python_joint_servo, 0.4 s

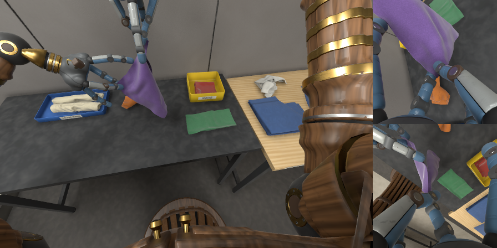R joints 20 120 -80 87 120 -100 164, 618 39 434, 0 0 -100, -4 -100 0, 0, tips 0 3 175, 115 0 177, -16 -6 175, -115 0 177. L joints 69 76 -72 117 -67 70 -125, 622 181 266, 14 -75 -64, -98 -18 0, 0, tips 0 9 182, 116 0 177, -3 -8 183, -116 0 177. Torso joints 264. Base. Head -10 54. Camera 109 -10 649, 58 -10 -81, -17 -99 0
right.servo_j([0.354, 2.100, -1.396, 1.511, 2.099, -1.749, 2.869])
right.gripper.move(0.000)
right.move_thumb(0.000, 0.003, 0.175)
right.move_index(0.115, 0.000, 0.177)
right.move_middle(-0.016, -0.006, 0.175)
right.move_ring(-0.115, 0.000, 0.177)
left.servo_j([1.196, 1.334, -1.256, 2.034, -1.171, 1.218, -2.173])
left.gripper.move(0.000)
left.move_thumb(0.000, 0.009, 0.182)
left.move_index(0.116, 0.000, 0.177)
left.move_middle(-0.003, -0.008, 0.183)
left.move_ring(-0.116, 0.000, 0.177)
torso.move(0.264)
base.move(0.000, 0.000, 0.000)
head.move(-0.172, 0.942)

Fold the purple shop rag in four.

right.move_thumb(0.000, 0.009, 0.171)
right.move_middle(0.000, -0.019, 0.168)
right.move_ring(-0.116, 0.000, 0.177)
left.move_thumb(0.000, -0.009, 0.172)
left.move_index(0.116, 0.000, 0.176)
left.move_middle(0.000, 0.017, 0.170)
